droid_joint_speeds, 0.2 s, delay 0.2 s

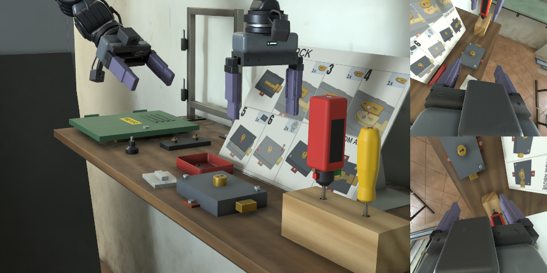R joints 83 19 -117 91 -61 -8 82, 447 -97 190, 1 0 -100, 98 -17 1, 94. L joints 38 68 -87 107 -10 18 38, 370 176 210, 23 -83 -50, -96 -27 0, 80. Torso joints 708. Base. Camera -102 -873 367, 48 85 -23, 87 -49 1

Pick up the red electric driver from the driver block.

[0.45, 0.51, -0.20, 0.38, -0.02, 0.20, -0.57, 0.00, -0.01, -0.01, 0.00, -0.01, 0.01, 0.00, -0.01, 0.15, 0.004, 0.000, 0.000, 0.00]
